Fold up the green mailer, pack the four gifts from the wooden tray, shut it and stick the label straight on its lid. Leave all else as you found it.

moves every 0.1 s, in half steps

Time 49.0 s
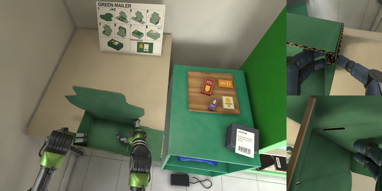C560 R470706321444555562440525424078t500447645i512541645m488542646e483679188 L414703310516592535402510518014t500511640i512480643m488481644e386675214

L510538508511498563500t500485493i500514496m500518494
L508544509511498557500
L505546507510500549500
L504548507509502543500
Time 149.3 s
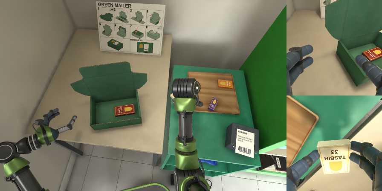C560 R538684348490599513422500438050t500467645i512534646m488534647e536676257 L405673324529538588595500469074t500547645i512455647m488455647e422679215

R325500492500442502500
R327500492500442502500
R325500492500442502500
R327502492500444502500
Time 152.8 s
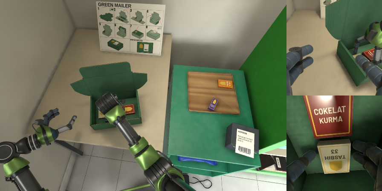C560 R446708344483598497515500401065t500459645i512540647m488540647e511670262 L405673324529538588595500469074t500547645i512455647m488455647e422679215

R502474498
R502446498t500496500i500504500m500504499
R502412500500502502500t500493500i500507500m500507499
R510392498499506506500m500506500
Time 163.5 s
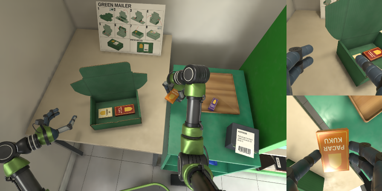C560 R528684354501600500580499440045t500469645i512531647m488531646e540671269 L405673324529538588595500469074t500547645i512455647m488455647e422679215

R335500439498438502500
R333500450500438502500
R329504463500438502500
R326506476498438502500
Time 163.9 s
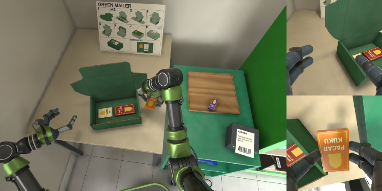C560 R504684346501600500595499468045t500469645i512531647m488531646e532672267 L405673324529538588595500469074t500547645i512455647m488455647e422679215

R326508486498438502500
R327512492498438502500
R338524494500442502500
R376542494500456502500
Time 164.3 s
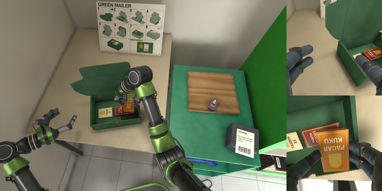C560 R472687345501600500600499506045t500469645i512531647m488531646e521668273 L405673324529538588595500469074t500547645i512455647m488455647e422679215

R422558495500472502500
R463570497
R487574498
R498568498
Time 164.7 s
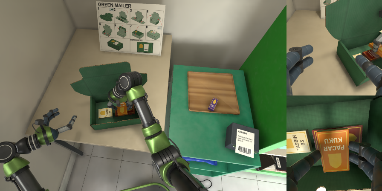C560 R465698344501600500599500515045t500469645i512531647m488531646e517667272 L405673324529538588595500469074t500547645i512455647m488455647e422679215

R502558498t500511497i500490498m500490498
R502536500t500504499i500497499m500497499
R502518498t500499500i500501500m500501500
Rt500498500i500502500m500502500
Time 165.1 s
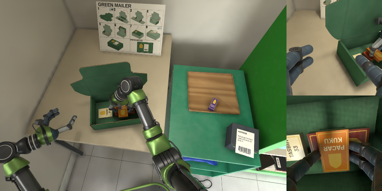C560 R465704344500600500599500515048t500468645i512532647m488533646e518668271 L405673324529538588595500469074t500547645i512455647m488455647e422679215

Rt500497500i500503500m500503500
Rt500496500i500504500m500504500
Rt500494500i500505500m500505500
hold
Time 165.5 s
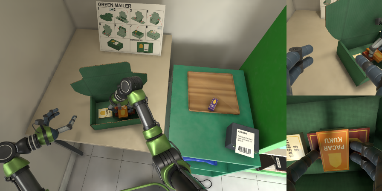C560 R465704344500600500599500515055t500464645i512536647m488536646e518668270 L405673324529538588595500469074t500547645i512455647m488455647e422679215

Rm500502500
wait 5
R504498499
hold
hold
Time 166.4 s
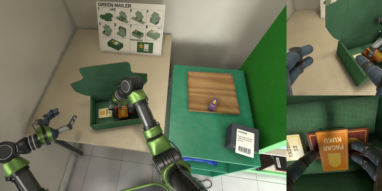C560 R465704344500600500599500515060t500461645i512538647m488538646e518668270 L405673324529538588595500469074t500547645i512455647m488455647e422679215

hold
hold
R502476498
R502448500t500501500i500499500
R510416500t500504500i500497500m500497500
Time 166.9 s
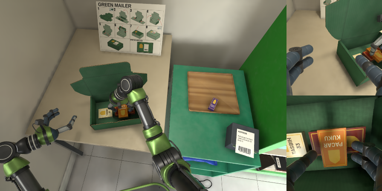C560 R465700344500600500599500515059t500461645i512538647m488538646e518668271 L405673324529538588595500469074t500547645i512455647m488455647e422679215

R525402501500504500500t500500501i500499500m500500501
R568412503502510500500t500504500i500496500m500496500
R611436506504518499500t500499500i500501500m500501500
R651468509506524499500i500501500m500500499
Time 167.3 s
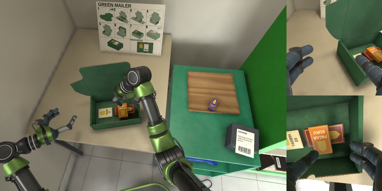C560 R474687345500600501599500510055t500464645i512535647m488536647e520667273 L405673324529538588595500469074t500547645i512455647m488455647e422679215

R665488510506526499500i500501500m500501500
R671498509505526497500
R671500509505526497500
R671500511507528496500
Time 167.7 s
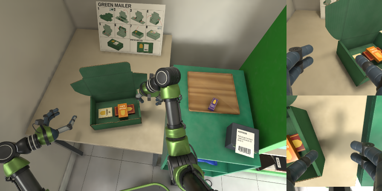C560 R505686347501600505600499493057t500462645i512537647m488537647e531671269 L405673324529538588595500469074t500547645i512455647m488455647e422679215

R671502509507528496500
R671502511507528496500
R671502509505528497500
R671500511507528496500
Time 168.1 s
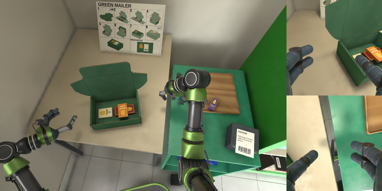C560 R530686349503600508598499479057t500462645i512537647m488537647e540673265 L405673324529538588595500469074t500547645i512455647m488455647e422679215

R671500509507526496500
R671500509507526496500
R671500509507526496500
R669502511507528496500
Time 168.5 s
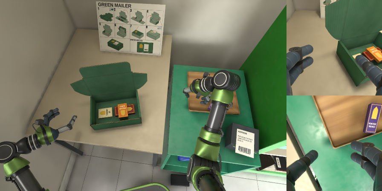C560 R562687351506599512593499462057t500462645i512537647m488537647e549672266 L405673324529538588595500469074t500547645i512455647m488455647e422679215

R665502510507528496500
R649500509506524499500
R622500506506520499500
R578498503
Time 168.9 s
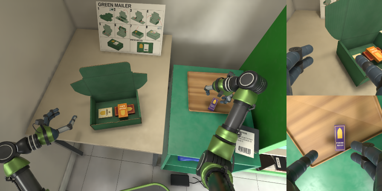C560 R584687353507599514587501451057t500462645i512537647m488537647e558669268 L405673324529538588595500469074t500547645i512455647m488455647e422679215

hold
hold
hold
hold
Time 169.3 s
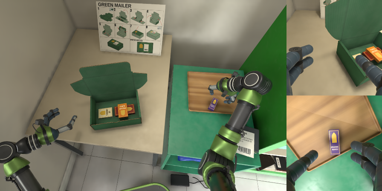C560 R589687353508599515586501449057t500462645i512537647m488537647e560668268 L405673324529538588595500469074t500547645i512455647m488455647e422679215

hold
hold
hold
R498498498
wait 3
R500520500500502500500t500501500i500499500m500499500
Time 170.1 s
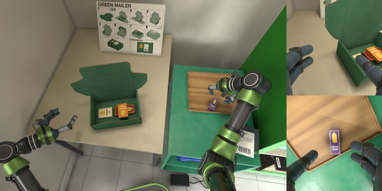C560 R589687353508598515586500449057t500462645i512537647m488537647e560668268 L405673324529538588595500469074t500547645i512455647m488455647e422679215

R503544504
R503570505500504500500
R504582507
R503578504
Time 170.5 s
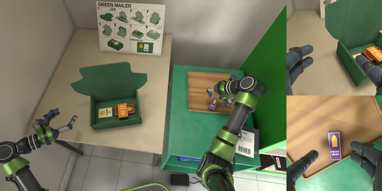C560 R589694354509599515585500448056t500463645i512536647m488536647e559670266 L405673324529538588595500469074t500547645i512455647m488455647e422679215

R500568502
R500552500
R500540498
R499524496
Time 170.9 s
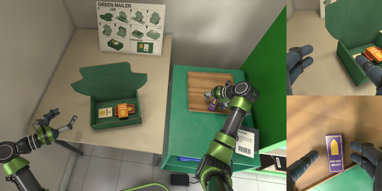C560 R589706355509599515585500447056t500463645i512536647m488536647e558671264 L405673324529538588595500469074t500547645i512455647m488455647e422679215

hold
hold
Rt500504500i500496500m500496500
Rt500505500i500495500m500495500
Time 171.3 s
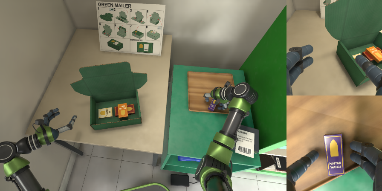C560 R589708355509599515585500447055t500464645i512535647m488535647e557671264 L405673324529538588595500469074t500547645i512455647m488455647e422679215

Ri500495500m500495500
Rt500505500i500495500m500495500
Rt500505500i500495500m500495500
Ri500495500m500495500
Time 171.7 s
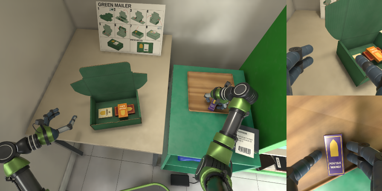C560 R589708355509599515585500447041t500470645i512529647m488529647e557671264 L405673324529538588595500469074t500547645i512455647m488455647e422679215

Rt500504500i500495500m500495500
Rt500504500i500495500m500495500
Rt500504500i500495500m500495500
Rt500504500i500495500m500495500
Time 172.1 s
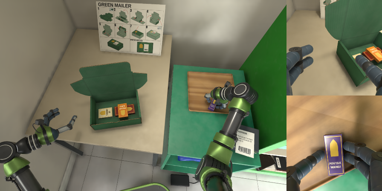C560 R589708355509599515585500447031t500475645i512523647m488523647e557671264 L405673324529538588595500469074t500547645i512455647m488455647e422679215

Rt500504500i500495500m500495500
Rt500504500i500495500m500495500
Rt500499500i500499500m500499500
Rt500505498i500496498m500496498
Rt500511496i500492497m500492497
Rt500516494i500489496m500489496
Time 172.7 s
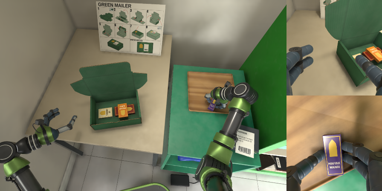C560 R589708355509599515585500447026t500477645i512520646m488520646e557671264 L405673324529538588595500469074t500547645i512455647m488455647e422679215

hold
Rt500514496
Rt500513496i500489496m500489496
hold
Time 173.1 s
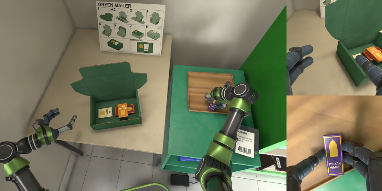C560 R589708355509599515585500447025t500478644i512520646m488520646e557671264 L405673324529538588595500469074t500547645i512455647m488455647e422679215

hold
R500472500
R500444500
R498408500
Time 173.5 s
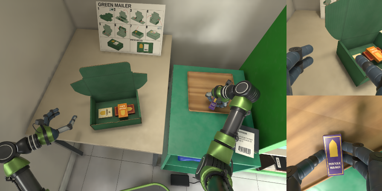C560 R590703355509598515585500447025t500478644i512520646m488520646e558671264 L405673324529538588595500469074t500547645i512455647m488455647e422679215

R491390498
R460388496500494500500
R423402493500488500500
R378436490498480500500
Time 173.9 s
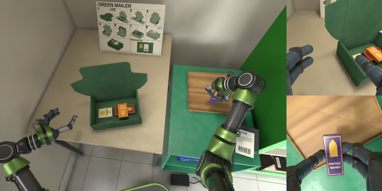C560 R582686354508598516587500451025t500478644i512520646m488520646e558669268 L405673324529538588595500469074t500547645i512455647m488455647e422679215

R347466488498476500500
R330490485498472500500
R323498484500470500500
R323502484500470500500
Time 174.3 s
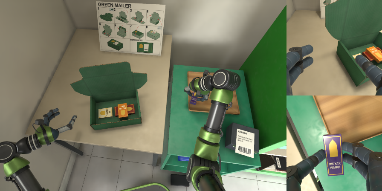C560 R554684352507598516594499465025t500478644i512520646m488520646e549672266 L405673324529538588595500469074t500547645i512455647m488455647e422679215

R323502484500470502500
R323502484500472502500
R324500486500472502500
R322500487500472502500
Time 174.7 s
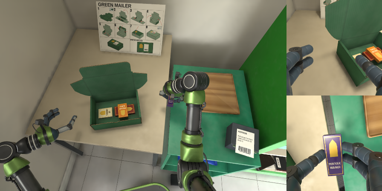C560 R525684350504598517598499481025t500478644i512520646m488520646e539673263 L405673324529538588595500469074t500547645i512455647m488455647e422679215

R322500487500470502500
R324502486500470502500
R324500486500470502500
R324502486500470502500
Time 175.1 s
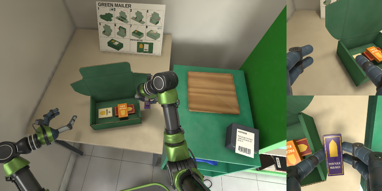C560 R495685348501599517600499498025t500478644i512520646m488520646e530673265 L405673324529538588595500469074t500547645i512455647m488455647e422679215

R326502486500472502500
R340514487500474502500
R363530489500478502500
R407550492500484502500
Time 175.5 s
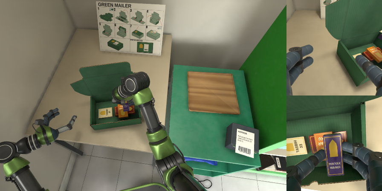C560 R469688346499599517599499512025t500478644i512520646m488520646e521670268 L405673324529538588595500469074t500547645i512455647m488455647e422679215

R448564496
R483566497500496502500
R498558498t500510497i500492497m500492497
R502536500t500503499i500497499m500497499
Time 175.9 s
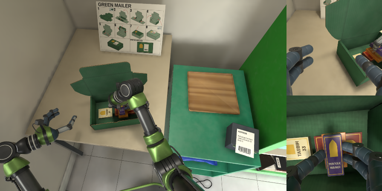C560 R465698346498599517599500515025t500478644i512520646m488520646e520671266 L405673324529538588595500469074t500547645i512455647m488455647e422679215

Rt500499500i500501500m500501500
Rt500498500i500502500m500502500
Rt500497500i500503500m500503500
Rt500496500i500504500m500504500
